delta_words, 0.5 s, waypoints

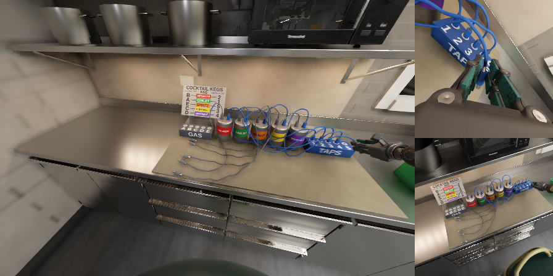R 769 448 541, 13 50 86, 90 -43 12, 18. Base. Camera 604, 0 60 80, 100 0 0

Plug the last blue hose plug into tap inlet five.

R right 26 up 8 away 9 tipaway 18 cw 6 tipleft 12 close 18 B500500500
